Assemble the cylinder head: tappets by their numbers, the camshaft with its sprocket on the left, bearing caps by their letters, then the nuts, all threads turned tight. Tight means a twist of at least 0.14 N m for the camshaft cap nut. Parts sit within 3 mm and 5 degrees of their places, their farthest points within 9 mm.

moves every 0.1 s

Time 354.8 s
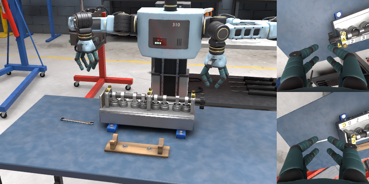C524 R438616583500600499587500450023t519481631i519519631m481519631r481481631e415581653 L579619537502600505413499550022t519519631i519481631m481481631r481519631e648569564

L528494496496500502500
L518494498497500501500
L510496499
hold
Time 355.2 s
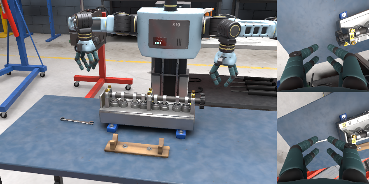C524 R438616583500600500586500450023t519481631i519519631m481519631r481481631e415581653 L587617536500600501414500550022t519519631i519481631m481481631r481519631e654570571

hold
L501499501
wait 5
R500500502 L500500501
hold
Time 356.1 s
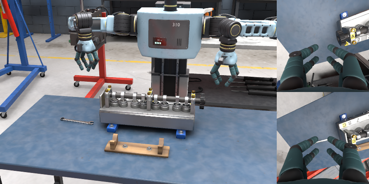C524 R438616583500600500586500450023t519481631i519519631m481519631r481481631e415581653 L587617536501600501414500550022t519519631i519481631m481481631r481519631e654570571

hold
hold
hold
hold
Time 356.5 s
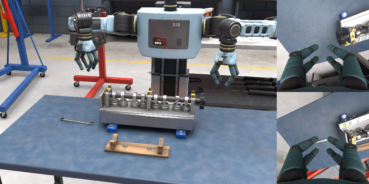C524 R438616583500600500586500450023t519481631i519519631m481519631r481481631e415581653 L587617536501600501414500550022t519519631i519481631m481481631r481519631e654570571

hold
hold
L501500501
hold
